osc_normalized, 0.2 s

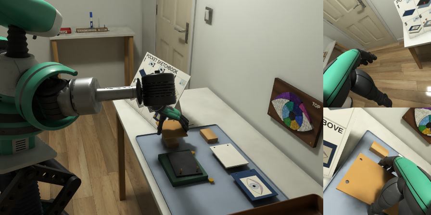R 552 -229 80, 5 2 -100, 86 -51 3, 96, tips 4 -9 122, 23 105 122, 3 105 122, -15 104 118, -30 108 100. L 383 457 387, 0 0 -100, -100 0 0, 96, tips 15 12 123, 21 -106 124, 4 -106 125, -13 -107 122, -28 -104 102. Base. Camera -329 -978 771, 66 60 -45, 69 -72 3

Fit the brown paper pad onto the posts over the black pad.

[-0.045, -0.076, 0.055, 0.002, 0.001, -0.479, -0.75, 0.000, 0.000, 0.000, 0.000, 0.000, 0.000, 0.000, 0.000, 0.000, 0.000, 0.000, 0.000, 0.000, 0.000, 0.000, 0.000, 0.000, 0.000, 0.000, 0.000, 0.000, -1.00, 0.000, 0.000, 0.000, 0.000, 0.000, 0.000, 0.000, 0.000, 0.000, 0.000, 0.000, 0.000, 0.000, 0.000, 0.000, 0.000, 0.000, 0.000]
